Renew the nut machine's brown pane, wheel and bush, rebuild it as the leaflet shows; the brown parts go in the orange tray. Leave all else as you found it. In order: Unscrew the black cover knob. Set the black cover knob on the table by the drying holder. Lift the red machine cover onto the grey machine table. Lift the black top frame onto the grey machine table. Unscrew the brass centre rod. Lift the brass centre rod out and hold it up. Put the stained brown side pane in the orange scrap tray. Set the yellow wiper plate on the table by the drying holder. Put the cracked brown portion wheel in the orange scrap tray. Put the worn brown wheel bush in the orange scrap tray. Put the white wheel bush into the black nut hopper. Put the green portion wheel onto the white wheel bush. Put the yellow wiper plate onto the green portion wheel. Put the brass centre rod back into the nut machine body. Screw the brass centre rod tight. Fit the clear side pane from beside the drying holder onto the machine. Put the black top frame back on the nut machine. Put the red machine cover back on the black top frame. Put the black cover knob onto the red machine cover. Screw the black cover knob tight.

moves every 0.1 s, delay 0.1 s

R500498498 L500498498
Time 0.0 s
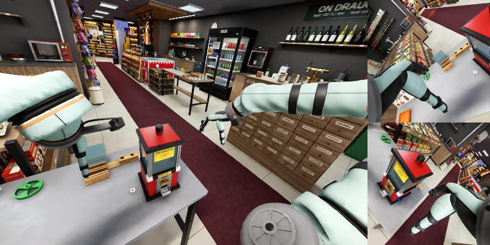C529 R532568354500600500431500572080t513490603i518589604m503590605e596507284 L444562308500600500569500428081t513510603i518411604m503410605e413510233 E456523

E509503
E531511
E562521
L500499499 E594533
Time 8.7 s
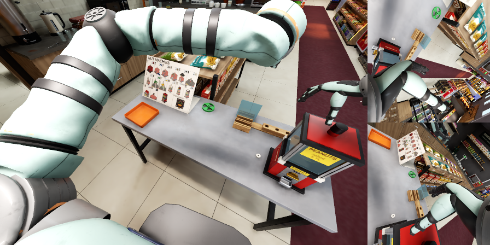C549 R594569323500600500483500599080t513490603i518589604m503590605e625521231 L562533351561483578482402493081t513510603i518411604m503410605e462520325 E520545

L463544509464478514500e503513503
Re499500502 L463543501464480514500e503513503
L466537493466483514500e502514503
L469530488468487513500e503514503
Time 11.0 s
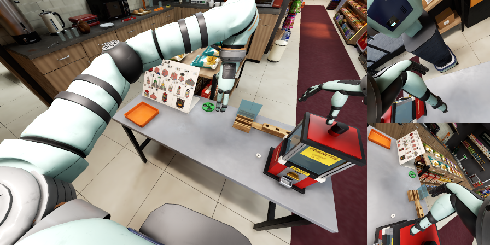C549 R594569322500600500483500599080t513490603i518589604m503590605e625521231 L526567339502593536507464593081t513510603i518411604m503410605e461534328 E520545

L498499499
B501496499
B503487496
B505477492
B508466489
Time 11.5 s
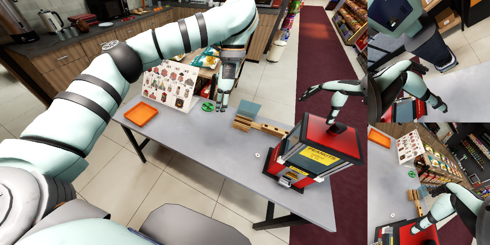C549 R595568322500600500483500599080t513490603i518589604m503590605e627521230 L526567339503593536506464593081t513510603i518411604m503410605e463534328 E520545

L507499497500500501500 B510456486
B511448483
B512442481
R499498498 B513439480
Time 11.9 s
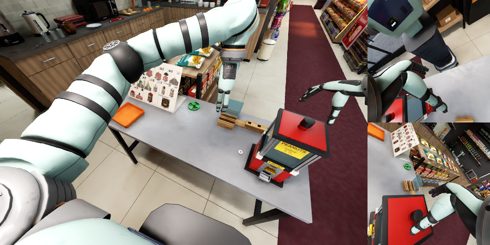C549 R595569322500600500483500599080t513490603i518589604m503590605e626521230 L527568339502593536507464593081t513510603i518411604m503410605e463534327 E520545

B513438479
B513437479
B513440481
B512445483
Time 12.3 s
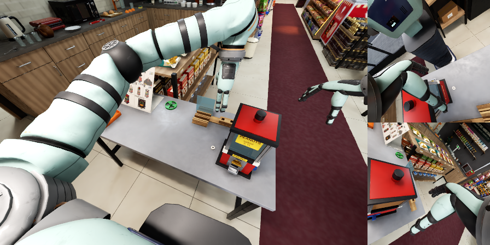C549 R594569322500600500483500599080t513490603i518589604m503590605e625521231 L526568339502593536507464593081t513510603i518411604m503410605e461534328 E520545

B510452484
B508461487
B506471490
B504481494
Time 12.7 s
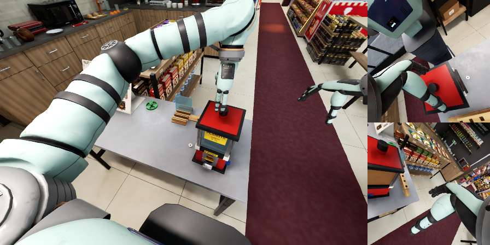C549 R593569323499600500483500599080t513490603i518589604m503590605e623520231 L525568339502593536507464593081t513510603i518411604m503410605e458534328 E520545

hold
hold
hold
hold
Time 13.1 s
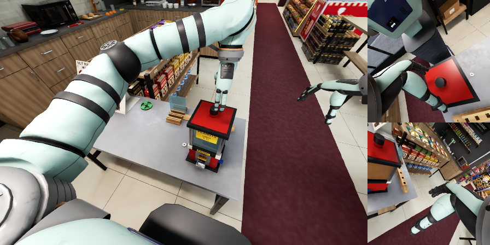C549 R593569323500600500483500599080t513490603i518589604m503590605e624520231 L525568339502593536507464593081t513510603i518411604m503410605e459534328 E520545

hold
hold
hold
hold
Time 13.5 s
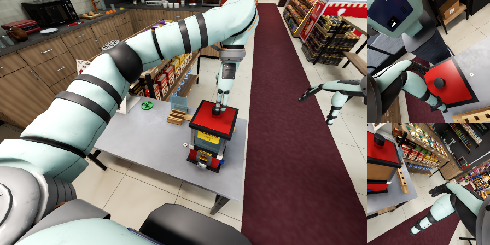C549 R594569323500600500483500599080t513490603i518589604m503590605e625521231 L526568339502593536507464593081t513510603i518411604m503410605e461534328 E520545

hold
E498500
E481500
E452500
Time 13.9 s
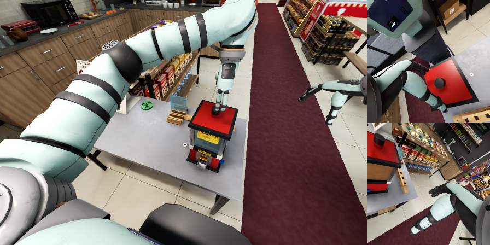C549 R594569323500600500483500599080t513490603i518589604m503590605e625521231 L526568339502593536506464593081t513510603i518411604m503410605e461534328 E520545

E420500
E401500
E401500
E422500
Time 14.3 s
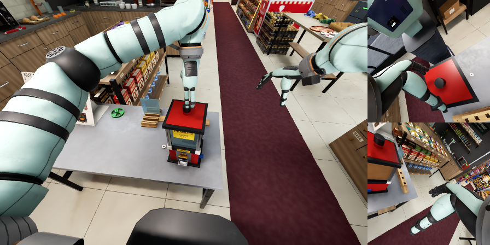C549 R564569346500600500456500590080t513490603i518589604m503590605e620521266 L494568342492593535480464591081t513510603i518411604m503410605e435534313 E504545

hold
hold
hold
hold
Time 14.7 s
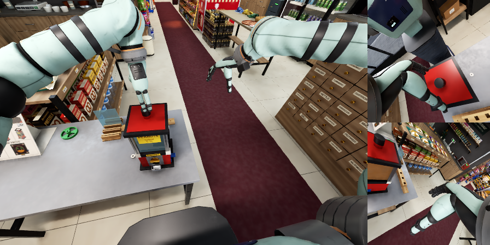C549 R532569359500600500434500575080t513490603i518589604m503590605e606521297 L465568337483593532457464583081t513510603i518411604m503410605e415534294 E488545

hold
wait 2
L500506498t500496501i500504501m500504500
L500515497t500490501i500510501m500510500
L500522497t500489501i500512501m500512500
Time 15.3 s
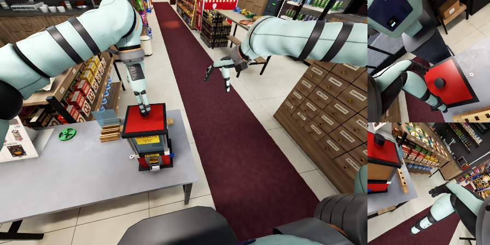C549 R531569359500600500434500575080t513490603i518589604m503590605e605521297 L464569337483593532457464583081t513510604i518412605m503411605e415535293 E488545

L499526498500501500500t500487500i500512500m500512500
L499523498t500489500i500511500m500512500
L500517498t500496500i500502500m500502500
L500509498t501479498i500513499m500508499
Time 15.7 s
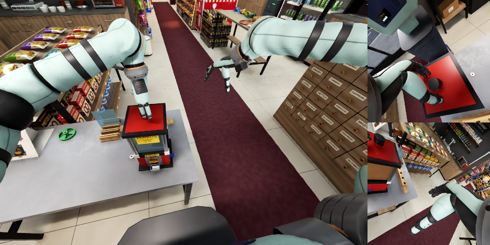C549 R531569359500600500434500575080t513490603i518589604m503590605e605521297 L464580336483593532457464583055t513495605i518428606m503426605e414543294 E488545

L499502498t500496500i500503500m500504500
Lt501484498i500511499m500508499
Lt499506500i500497500m500501500
Lt499503500i500502500m500502500
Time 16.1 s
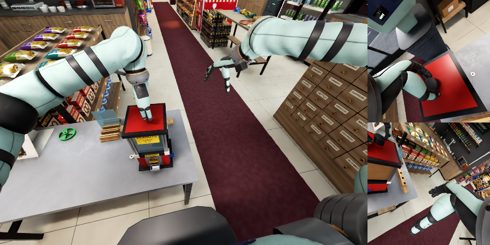C549 R531569359500600500434500575080t513490603i518589604m503590605e605521297 L464582336483593532457464583037t513484604i518436605m504433605e413545294 E488545

Li500504500m500504500
Li500505500m500504500
Li500505500m500504500
Li500499500m500504500
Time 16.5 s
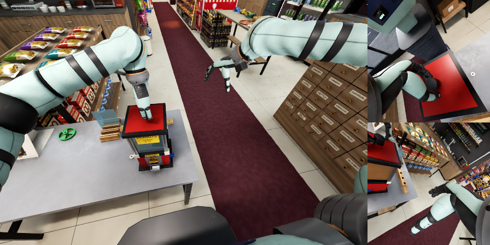C549 R531569359500600500434500575080t513490603i518589604m503590605e605521297 L464582336483593532457464583036t512486604i518439605m504437605e413545294 E488545

Li500499500m500504501
Lm500504501
Lt501495500i500504500m500501500
L499499499t501484497i500511497m500504498
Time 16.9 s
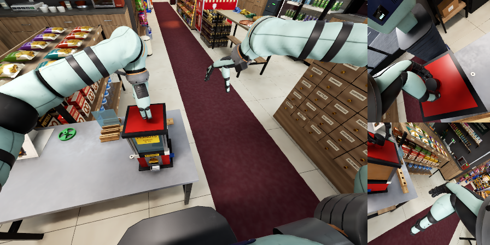C549 R531569359500600500434500575080t513490603i518589604m503590605e605521297 L464582336483593532457464583034t512487604i518439605m504440606e413545294 E488545

Lt502474493i499517495m500507497
L499499499500496500500t501480495i499514496
L500498500501477500500i499514496m500508498
L501498501501457500500t502479495i500515496
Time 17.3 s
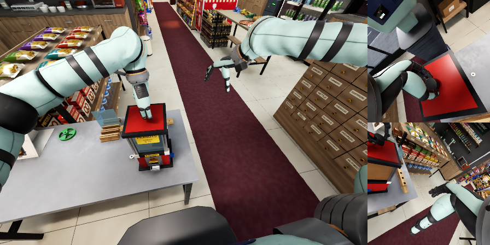C549 R531569359500600500434500575080t513490603i518589604m503590605e605521297 L464583336483594531455465582028t513482604i517442605m503441605e413545294 E488545

L501499502501448500500t503476493i500517495m500510497
L500498502501446500500t503473491i499518494
L499498502501446500500t503472491i499519494m501511497
L499499503501446500500m501511496
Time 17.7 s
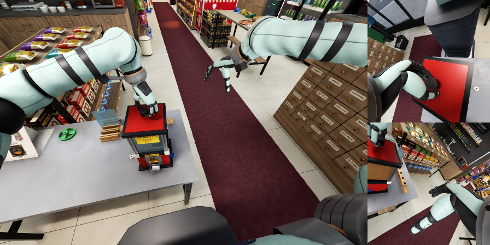C549 R531569359500600500434500575080t513490603i518589604m503590605e605521298 L465582337466593512412464532028t513482604i518442605m503441605e408543292 E488545

L498499503501446500500e488491493
L496498502501446500500
L496498502500446500500
R499498499 L496499501500446500500
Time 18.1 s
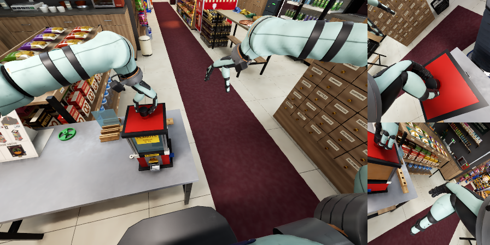C549 R531569359500600500434500575080t513490603i518589604m503590605e605521297 L465582337468593484417464457028t513482604i519442605m504441605e403537289 E488545

L495499500500446501500
L495498500500446501500
L495498499500446501500
L495498498500446501500
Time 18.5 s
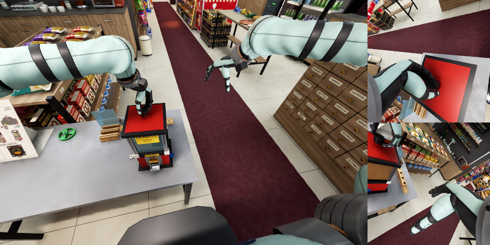C549 R531569359500600500434500575080t513490603i518589604m503590605e605521297 L464582337491593465475464410027t513482605i519442605m504441605e403527286 E488545

L495499497500446500500
L495498497500446500500
L496498496499446501500
L496498495499447501500t503475492i498517495m500509497
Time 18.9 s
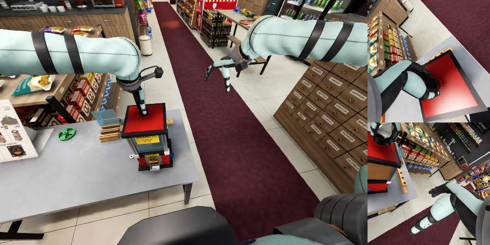C549 R531569359500600500434500575080t513490603i518589604m503590605e605521297 L464582337520593470549464421027t513482605i519442605m504441605e409516286 E488545

L497498495499447500500t502479494i498514496m500508498
L498498495500450500500t502480494i499513496m500507498
L498498496500469500500t502479494i499514496m500508498
Lt502480494i499513496m500507498
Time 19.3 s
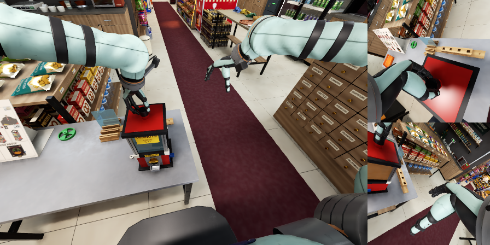C549 R531569359500600500434500575080t513490603i518589604m503590605e605521297 L463582337535593493591464481028t513482605i518442605m503441605e420507285 E488545

Lt502478494i499514496m500508498
L499499498500500500500t502476492i500516495m501508497
Lt502473491i500518495m501509497
Lt502474492i499517495
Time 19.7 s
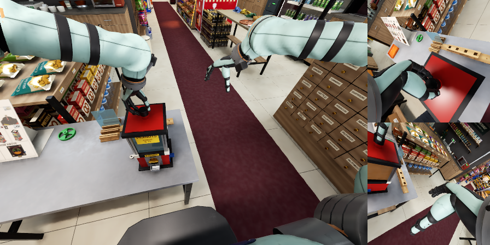C549 R531569359500600500434500575080t513490603i518589604m503590605e605520297 L463582337535594496593465490028t513482604i518442605m503442605e421506285 E488545

Lt501483496i499511497m500505498
L499498498500501499500t500494499i499504499m500502499
Lt500501500i500499500m500499500
L499499498500501499500t500501500i500499500m500498500
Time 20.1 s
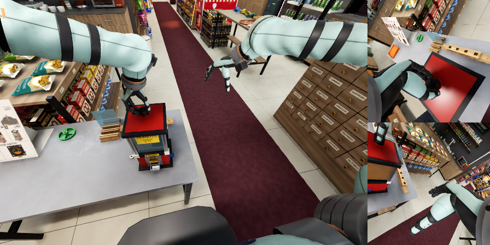C549 R531569359500600500434500575080t513490603i518589604m503590605e605521297 L463582337535594496593465489029t513483605i518442605m504442605e421506286 E488545

L499499498500502500500t500501500i500498500m500498500
L500499499500502500500t500502500i500498500m500497500
L500499499500502500500t500504500i500495500m500495500
L499498499500504500500t499503500
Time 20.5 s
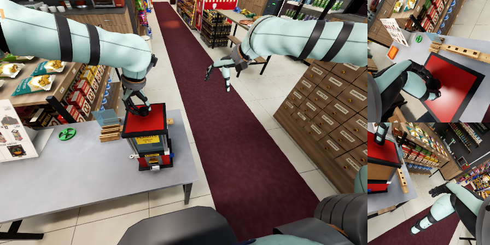C549 R531569359500600500434500575080t513490603i518589604m503590605e605521297 L464582337535593495593464487033t514485605i518439605m504439605e421506286 E488545

L499498499500510499500t499501500
L499499500500527499500
L500499501500544500500t500499500
L501498501500552500500
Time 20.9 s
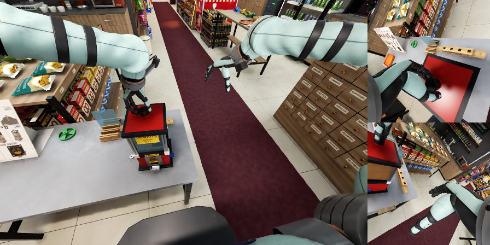C549 R531569359500600500434500575080t513490603i518589604m503590605e605521297 L463582337534593487587464467040t513488605i518435605m504435605e418508286 E488545

L501498501500553499500
L501499500500553499500
L502499499500553499500
L502499499500554499500
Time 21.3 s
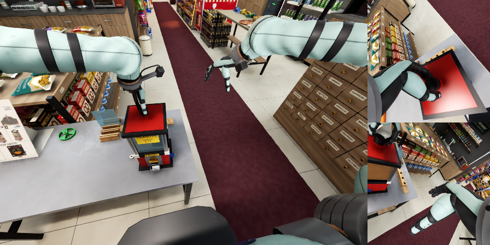C549 R531569359500600500434500575080t513490603i518589604m503590605e605521297 L464582337514593466537464414039t513487605i518435605m504435605e408518286 E488545

L502499499500554500500
L502499498501553500500
L502499497500553499500
L501499496500554499500
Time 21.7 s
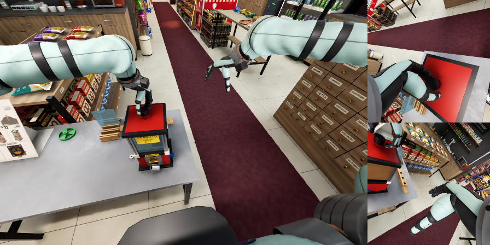C549 R531569359500600500434500575080t513490603i518589604m503590605e606521297 L464582337484593467462464415039t513487605i518435605m504435605e403529287 E488545

L501499496500554500500
L501499496500553500500
L501499496500553500500
L500499496500554500500
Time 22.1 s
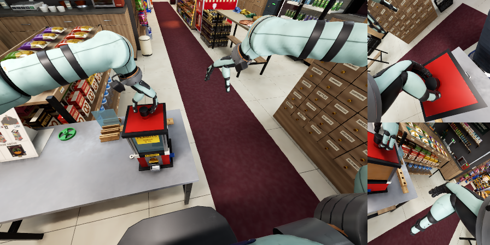C549 R531569359500600500434500575080t513490603i518589604m503590605e606521297 L464582337466593489411464470039t513487605i518435605m504435605e404538289 E488545

L499499496500554500500
L498499496500553500500
L498498496500553501500
L497499496500554501500
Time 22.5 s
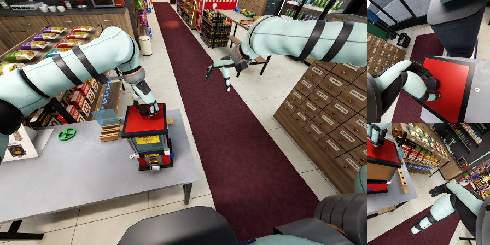C549 R531569359500600500434500575080t513490603i518589604m503590605e605521297 L464582337469594517418465545039t513487605i518435605m504435605e409543292 E488545

L497499497500554500500
L497498498501553500500
L496498498501553501500e509495503
L496498498501553501500e505485501
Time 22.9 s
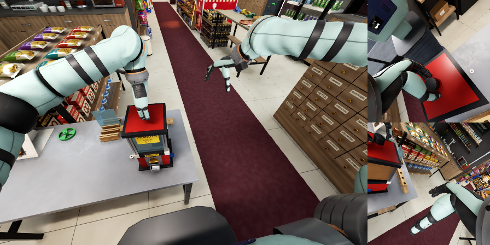C549 R531569359500600500434500575080t513490603i518589604m503590605e605521297 L464582336493593535478465591039t513487605i518435605m504435605e414545294 E488545

L497498499500550501500e504480500
L497499499500530501500
L498498499500510500500
hold
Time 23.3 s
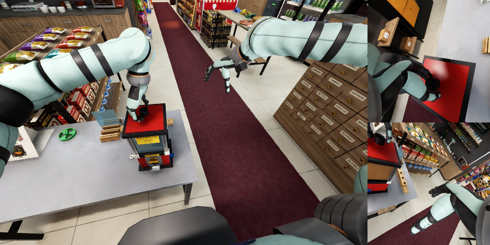C549 R531569359500600500434500575080t513490603i518589604m503590605e605521297 L464582337515593532539464585039t513487605i518435605m504435605e415539294 E488545

hold
L499499498t500497500i500503500m500503500
Lt500494500i500505500m500505500
Li500505500
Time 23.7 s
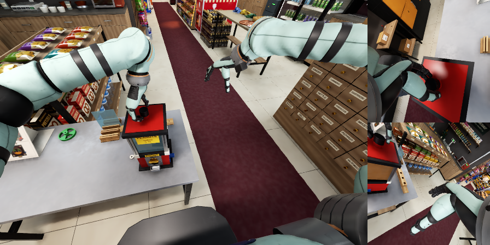C549 R531569359500600500434500575080t513490603i518589604m503590605e605521297 L464582337516593532541464584038t513486605i518436605m504436605e415539294 E488545

Lt500495500i500505500m500505500
Lt500500499i500505500m500505500
Li500501500m500505500
Lt500495499i500502499m500500499
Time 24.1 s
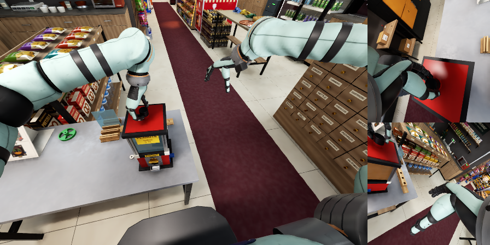C549 R531569359500600500434500575080t513490603i518589604m503590605e605521297 L464582337516593532540465584030t513483605i518441606m504441605e415539294 E488545

Lt500489498i499505498m500501499
Lt501484497i499508498m500502499
Lt501486497m500503499
L500498498501496500500m500504499
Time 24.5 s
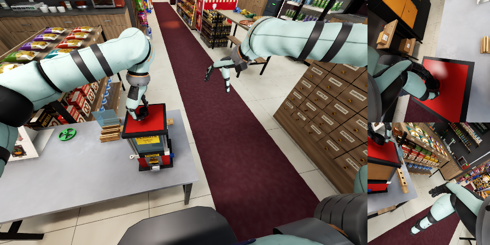C549 R531569359500600500434500575080t513490603i518589604m503590605e605521297 L464582337516594532540465584028t513482604i518442605m503441605e415539294 E488545

L501498497501476500500
L502499497501454500500t501486497i500508498
L503498498500445500500
L502498499500444500500
